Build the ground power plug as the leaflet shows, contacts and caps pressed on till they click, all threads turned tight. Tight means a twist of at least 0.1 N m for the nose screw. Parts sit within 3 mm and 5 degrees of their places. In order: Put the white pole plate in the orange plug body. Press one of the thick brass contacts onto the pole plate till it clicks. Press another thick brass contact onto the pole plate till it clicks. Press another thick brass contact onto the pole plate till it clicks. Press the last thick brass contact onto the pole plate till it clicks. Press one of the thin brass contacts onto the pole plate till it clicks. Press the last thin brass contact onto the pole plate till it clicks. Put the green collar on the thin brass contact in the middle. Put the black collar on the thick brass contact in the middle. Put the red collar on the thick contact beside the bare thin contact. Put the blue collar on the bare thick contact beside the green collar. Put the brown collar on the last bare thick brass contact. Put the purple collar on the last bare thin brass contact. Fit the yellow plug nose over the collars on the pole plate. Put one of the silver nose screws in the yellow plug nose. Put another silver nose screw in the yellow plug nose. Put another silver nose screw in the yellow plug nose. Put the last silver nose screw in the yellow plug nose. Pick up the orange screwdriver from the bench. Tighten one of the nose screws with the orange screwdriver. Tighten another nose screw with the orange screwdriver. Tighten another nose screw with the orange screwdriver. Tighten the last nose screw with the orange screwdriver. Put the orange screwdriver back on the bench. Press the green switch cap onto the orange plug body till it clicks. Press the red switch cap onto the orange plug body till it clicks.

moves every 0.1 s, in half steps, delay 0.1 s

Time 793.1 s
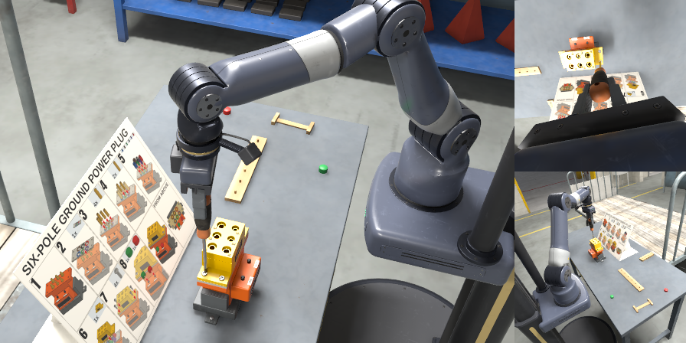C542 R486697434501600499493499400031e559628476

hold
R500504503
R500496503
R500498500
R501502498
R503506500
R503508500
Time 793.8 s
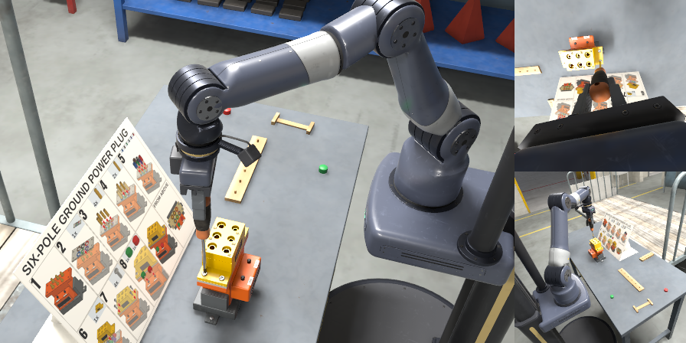C542 R486697433501600500493500400031e559628476

hold
R502508501
hold
hold
R503508500501550498500
R502508504500600497500
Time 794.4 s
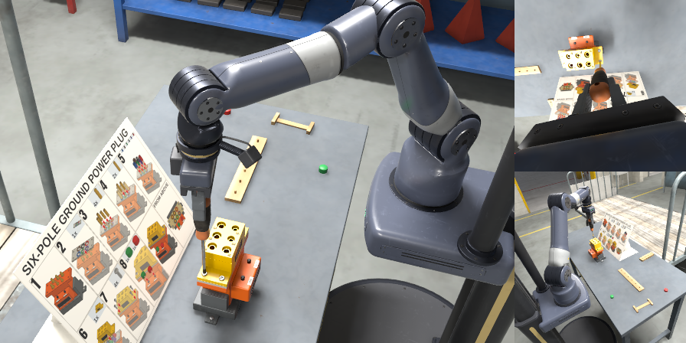C542 R486698433500600500493500400031e559628475

R505508506498616499500
R505508504498618499500
R507508500500620500500
R507508500500620500500
R504508501498622499500
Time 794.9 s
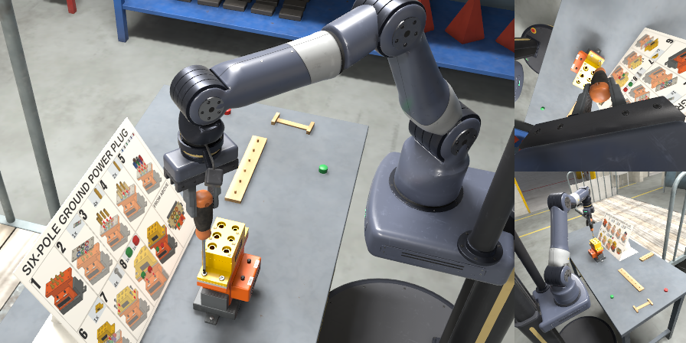C542 R487698434500600500411500454031e559628476

R504508501498622499500
R503508500498620499500
R505508496500620500500
R504508495500620500500
R501508498498620499500
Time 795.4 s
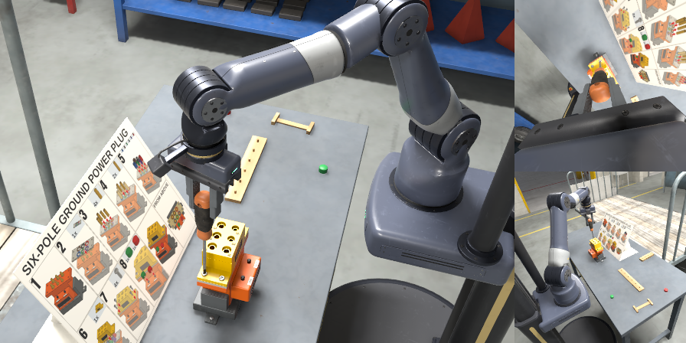C542 R488698433500600500421500561031e560628476

R498508499498620499500
R500508497500620500500
R500508497500620500500
R498508499500620500500
R498508499500620500500
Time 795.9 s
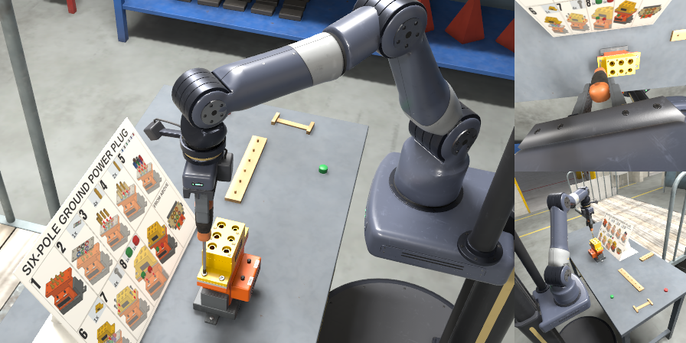C542 R487698432501600500521500598031e559628475

R497508500500620500500
R497508500500620500500
R498506503500620500500
R498506503500620500500
R499506504500620500500
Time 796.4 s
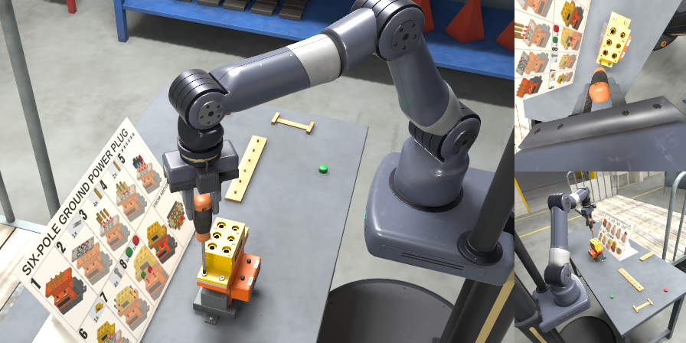C542 R486698432501600500597499524031e558629475

R501506506500622500500
R501506506500612500500
R499506502501570498500
hold
R503506502500504500500
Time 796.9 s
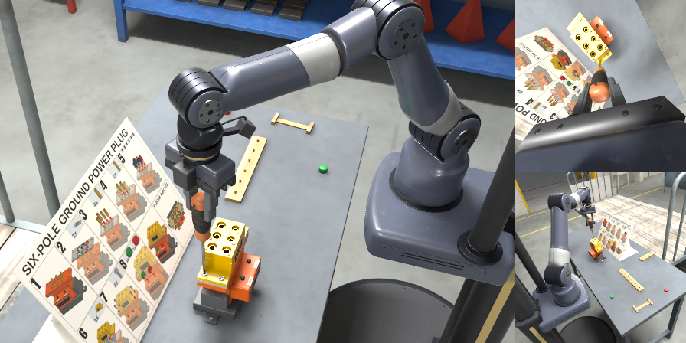C542 R486698432500600500575500434031e558629475

hold
hold
R499498502500510497500
R499490502
R503488500500464500500
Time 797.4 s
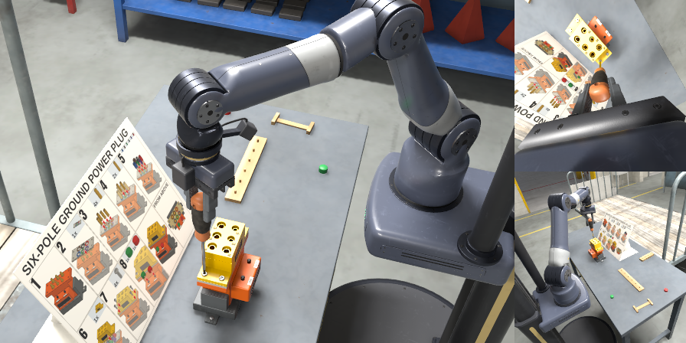C542 R486698432501600500571500430031e558629475

R507492500499410502500
R507498500499386502500
R506498502499382502500
R506498499500382500500
R506496499500382500500
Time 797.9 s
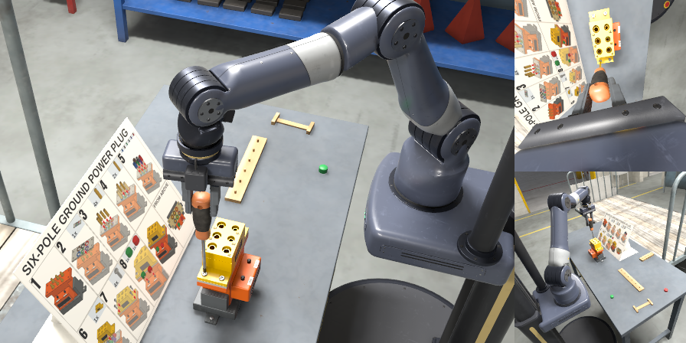C542 R486697432500600500600500498031e559628475

R504498501500382500500
R505498504500382500500
R505498504500382500500
R502498504498380499500
R502498507498380499500
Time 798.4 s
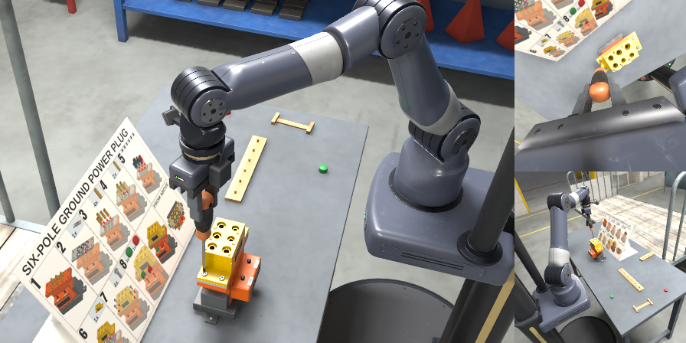C542 R487697432501600500555499583031e559628475

R505498506499380502500
R505498506499382502500
R501498506500380500500
R498498506500380500500
R501500506499382502500
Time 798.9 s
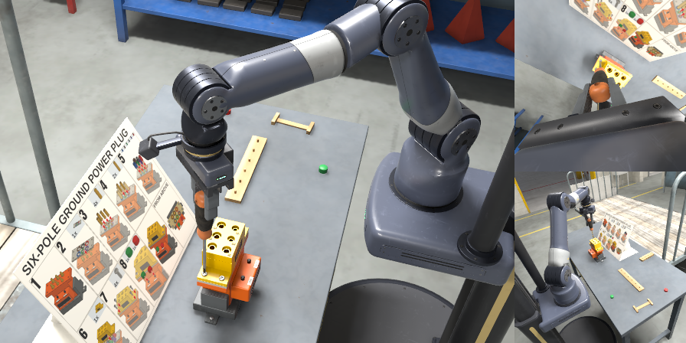C542 R487697433501600500439501579031e560628476

R501500506499382502500
R498498503500380500500
R499496502502382501500
R499498504499382502500
R500498503499382502500
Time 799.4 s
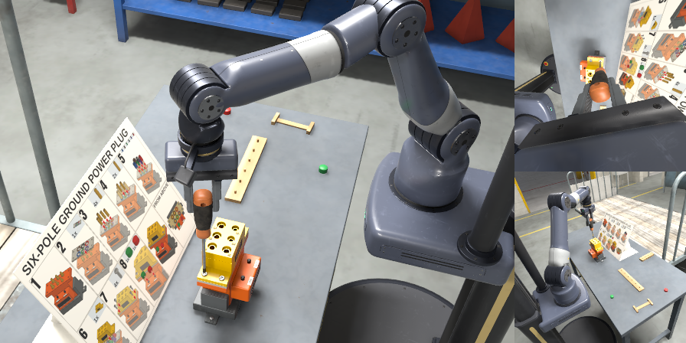C542 R487697433501600500402501480031e559628476

R498500499500386500500
R498506499500420500500
R499510502
R505506504499534502500
R504504501500590500500
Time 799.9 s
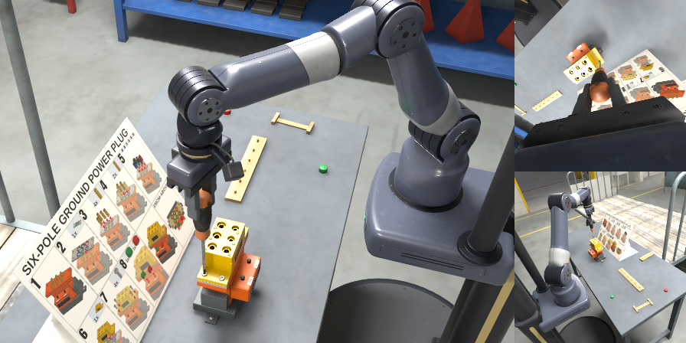C542 R486698433501600500446500416031e559628475

R507504500500614500500
R505502504498620499500
R504502501498622499500
R504502501498620499500
R504502498500620500500
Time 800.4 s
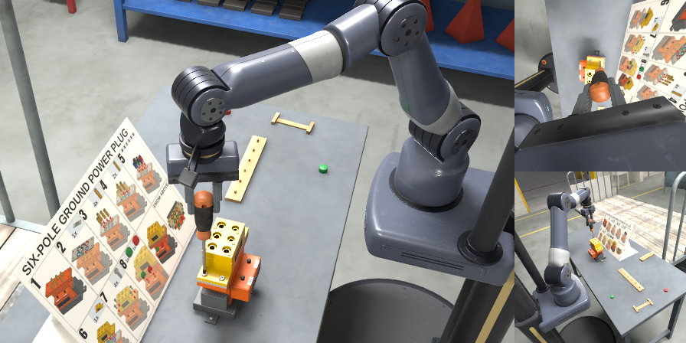C542 R487698434500600500401500487031e559628476

R504502498500620500500
R502502497500620500500
R504502498499624502500
R504504498499624502500
R500504497500624500500
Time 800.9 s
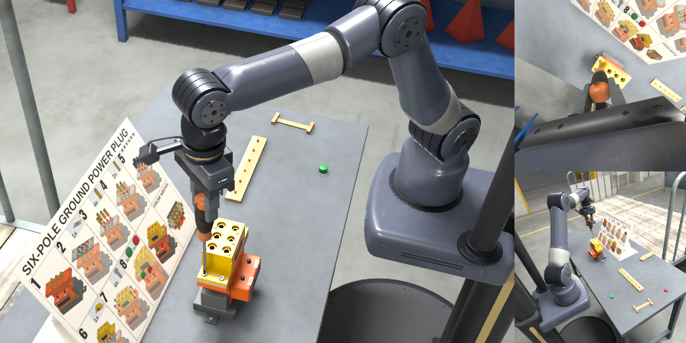C542 R488698433501600500454500589031e560628475

R497504500498624499500
R497504498500626500500
R500504500499628502500
R502504501499628502500
R497504500500630500500
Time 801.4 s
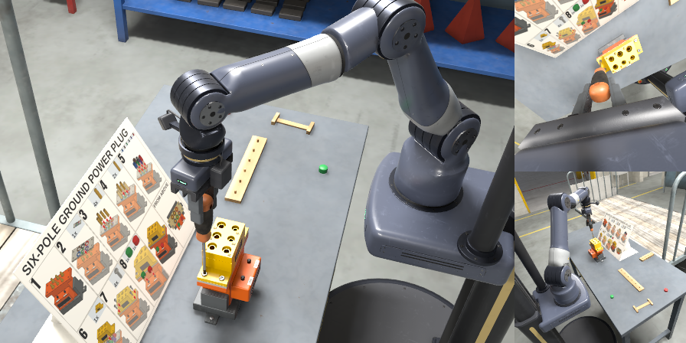C542 R487698432501600500548499587031e559628475

R496504499501630498500
R499504502500630500490
R500502503499630502490
R497502508497630500490
R497502508497620500490
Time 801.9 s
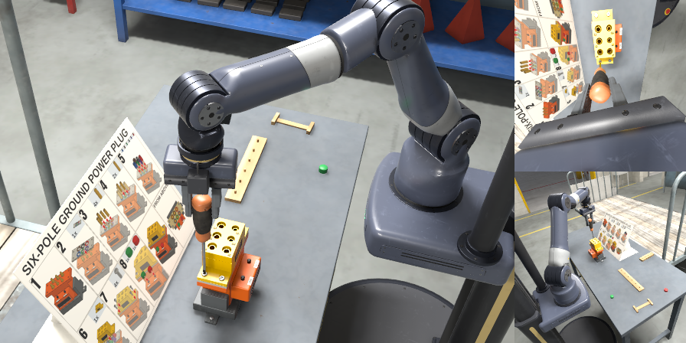C542 R486698432501600501600499494033e559629475

R498502503500578500500
R500502500502532501490
R500502500502510501490
R502502504499504502490
R502500504499504502490
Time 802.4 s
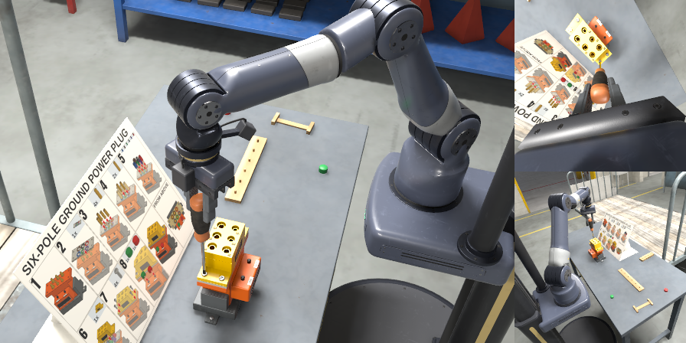C542 R486698432501600500574499433030e558629475

hold
hold
R500500503500498500500
R500498503500496500500
R500498503500494500500
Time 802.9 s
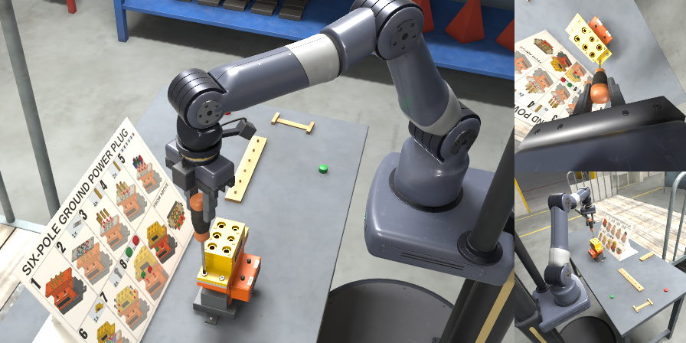C542 R486698432501600499575499433029e558629475

R503494500502494501500
R503480500
R502460504
R500436517500496500500
R497420538500492500500
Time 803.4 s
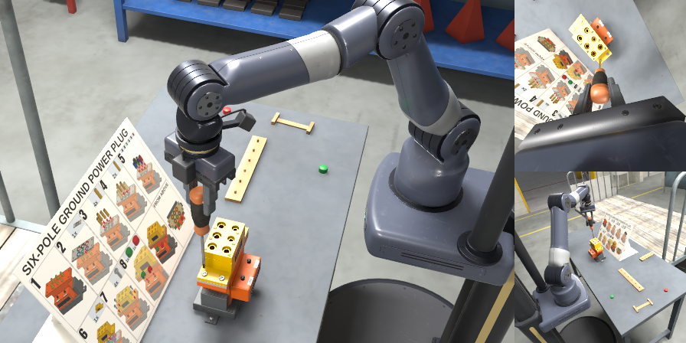C542 R486693433500600500577500436029e559629475

R492432567500490500500
R489456594498486499500
R487488608498482499500
R487514608500482500500
R489534604502482501500
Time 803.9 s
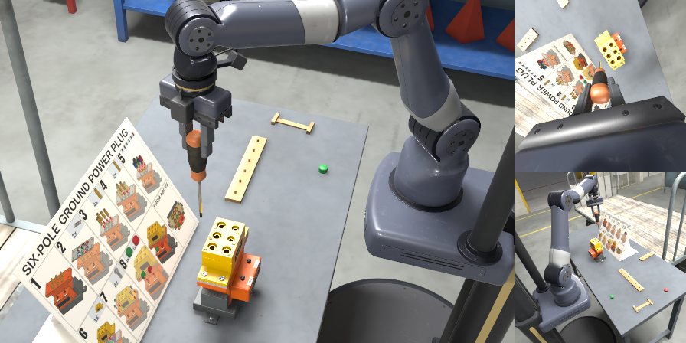C542 R483682455501600499585499447029e561624484

R491544603502482501500
R489548602500484500500
R488548603500484500500
R490548600502484501500
R491548598502484501500
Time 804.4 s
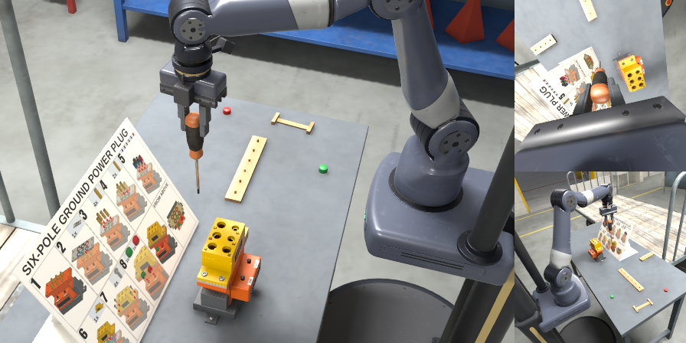C542 R480694483501600499592499461029e562622495

R489554599500484500500
R489562594500484500500
R491572586500486500500
R492578577500488500500
R496578565500490503500
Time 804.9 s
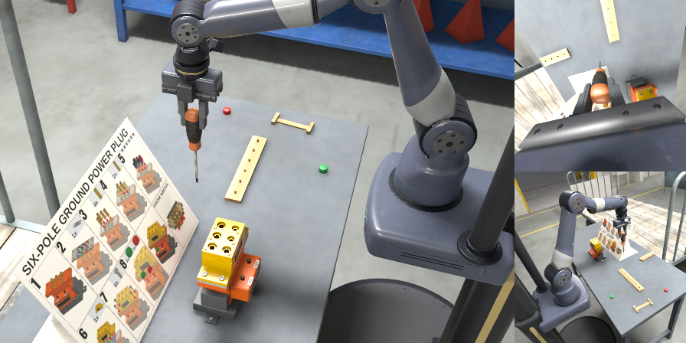C542 R477712507501600499597499475029e557624504

R497572550502490501500
R497558530
R499542512
R500526503
R503518500
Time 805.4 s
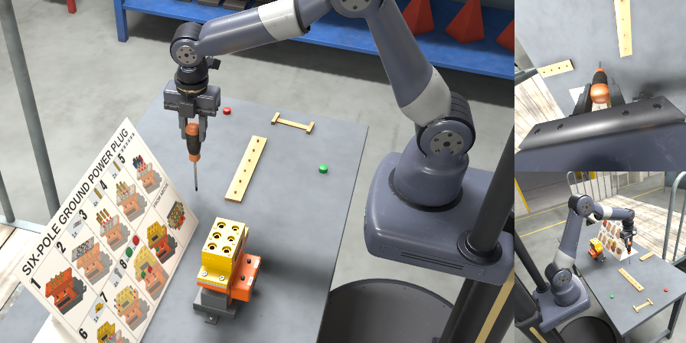C542 R476728517501600500598499480029e550629509

hold
R503502500
hold
hold
R506502502499500502507
R506502505
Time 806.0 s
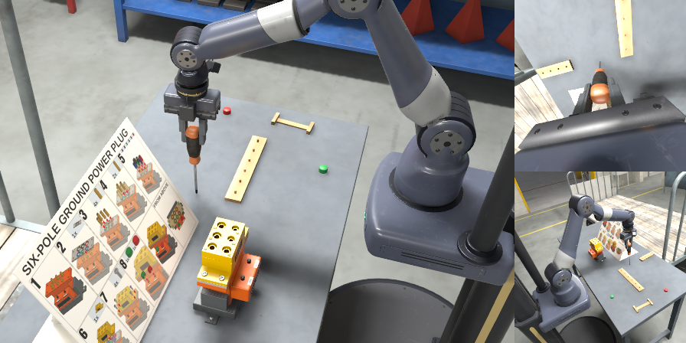C542 R476730517501600500598500480029e549630509

R506504515
R508504526
R511506538
R514510548
R515518564
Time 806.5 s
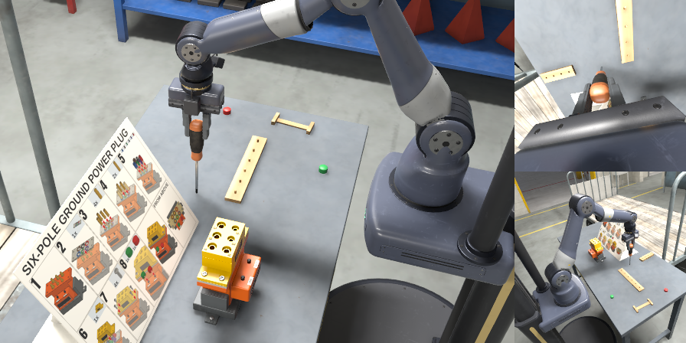C542 R478730523500600499598500480030e551629511

R514526581501500498500
R515538586
R518548586
R517554580
R515562574
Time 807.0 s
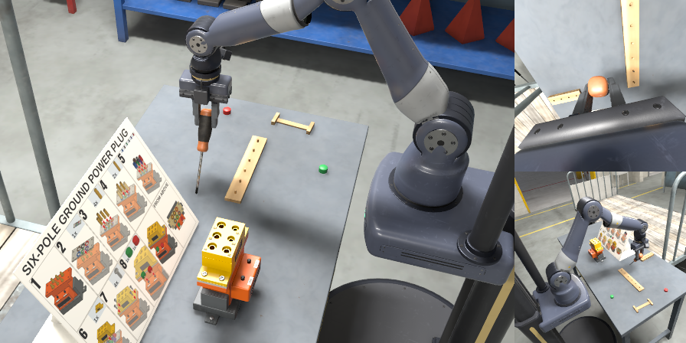C542 R482740544500600499598499480030e549633521

R514572565
R514576555
R510576543
R508572533
R504560521
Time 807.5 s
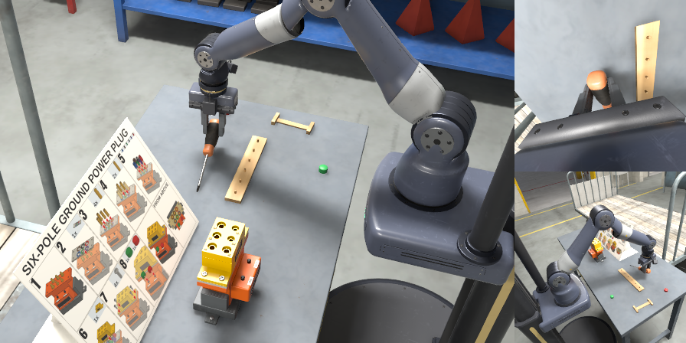C542 R485760559501600499598499480030e542643532

R505548514
R504534508
R504524505
R503514502
hold
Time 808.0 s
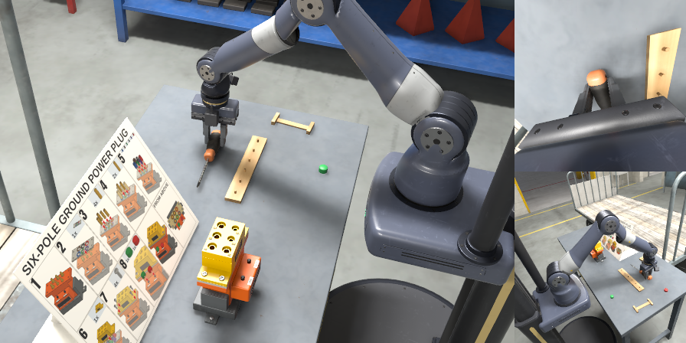C542 R486769562500600499598500480030e538650536

hold
R503512500500500500518
hold
hold
hold
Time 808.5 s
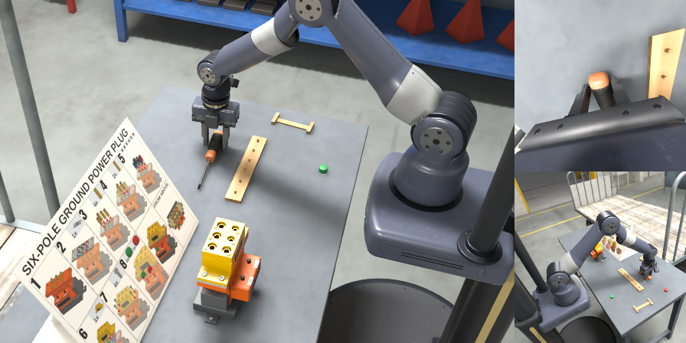C542 R486771562500600499598500480044e538651537

hold
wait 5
R501498498
hold
hold
R503498500
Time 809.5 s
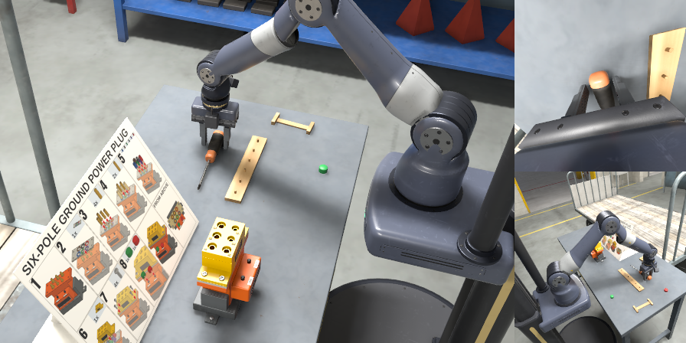C542 R486771562500600499598500480047e538651536

hold
R503496500
R501486498
R503474500500500500492
R512458497500494500500
R525450494500486500500
R545456486500472500500
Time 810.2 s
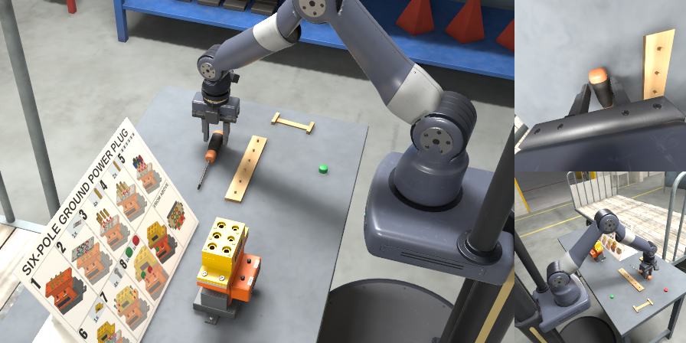C542 R487766562500600499598500482039e540647535

R566468482500460500500
R578476479500452500500
R584484478500450500500
R585492476500448500500
R585498476500448500500
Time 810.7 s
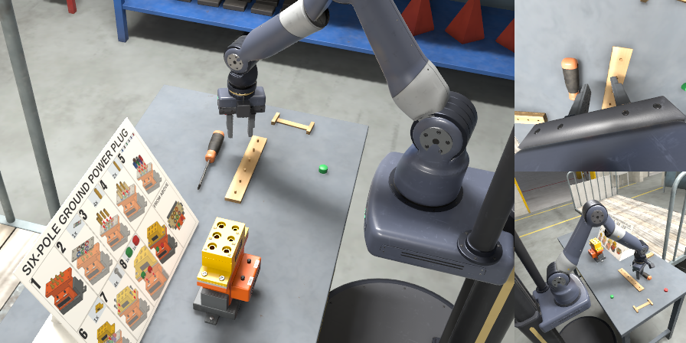C542 R504758556500600499598500519039e552634531

R585502476500448500500
R585504476500448500500
R584502475501448498500
R584502475501448498500
R585504476500448500500
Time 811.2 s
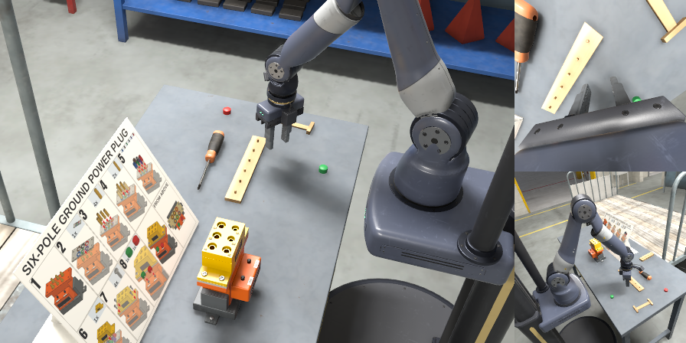C542 R527758549500600500577500564039e563625528

R585504476498448499500
R580502477498450499500
R573502480500454500500
R559506484500464500500
R544510488501474498500
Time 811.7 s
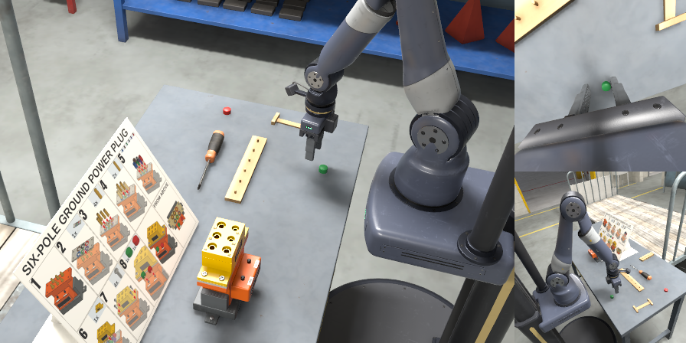C542 R549759543500600499539501592039e572620527

R525516494501484498500
R510520497
R503514500
hold
hold
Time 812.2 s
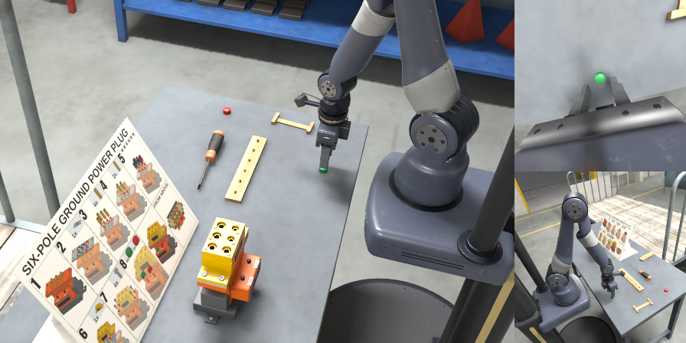C542 R555762541500600500527500596039e570622529

R500500500
hold
hold
R500500500
R499502502
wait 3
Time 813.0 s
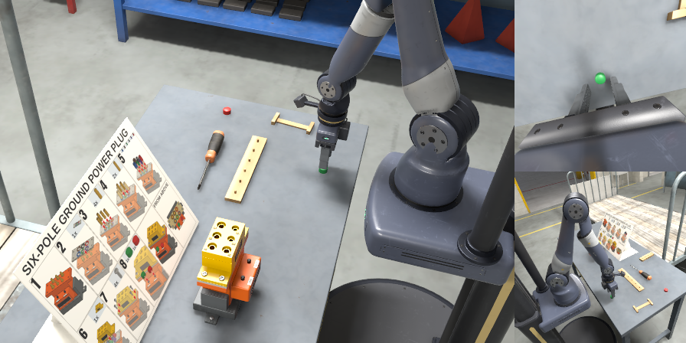C542 R554763541501600500527500596039e570622529

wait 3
R500514500
R500530500
R499534502
R499528502
R499514502
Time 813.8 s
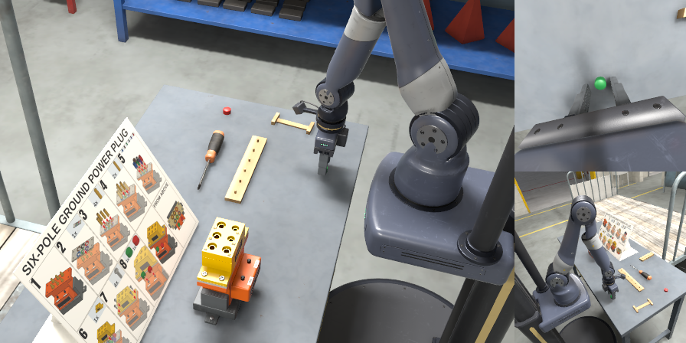C542 R554769541501600500527500596039e565626533

R500504500
hold
R503500500500500500475
hold
hold
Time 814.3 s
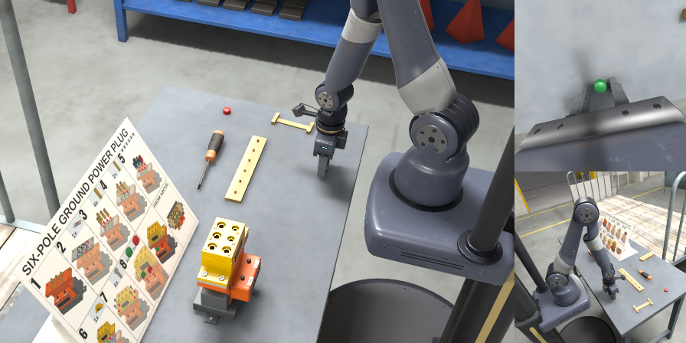C542 R554770541501600500527500596033e563628534

hold
hold
hold
R500500500500500500493
R500500500500500500504
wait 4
R500486500
R500470497
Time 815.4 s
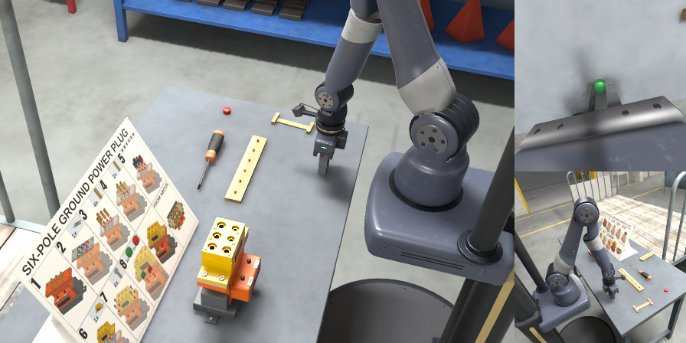C542 R554770541501600500527500596021e563628534

R497464480
R491466458
R483470430
R480474410
R474474401
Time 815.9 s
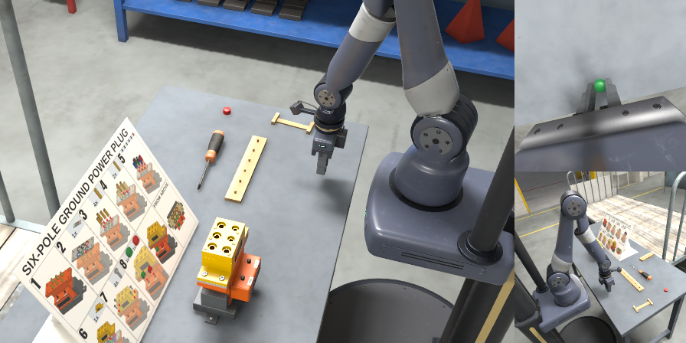C542 R551761530501600500527499596021e569621523

R473474400
R471474401
R470474400
R466474402
R461474401
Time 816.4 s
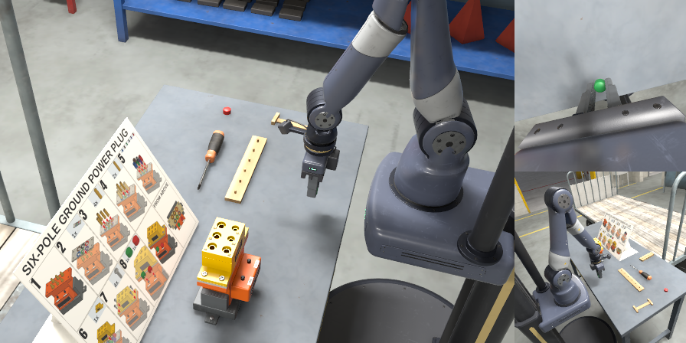C542 R543754503501600501527499596021e573617504

R460474403
R458474406
R455474406
R452476407
R450476407
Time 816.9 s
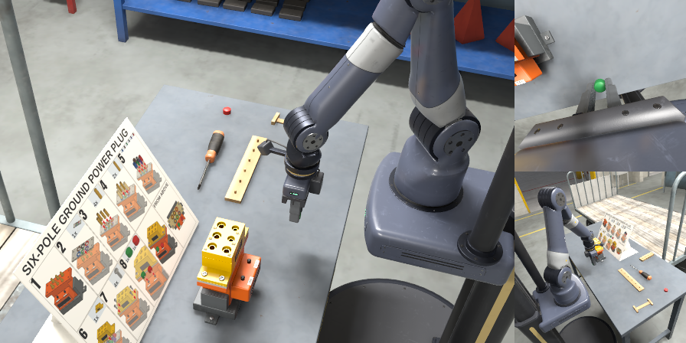C542 R531747477501600501527499596021e574617493

R446478409
R445482414
R442484414
R442486414
R444488418
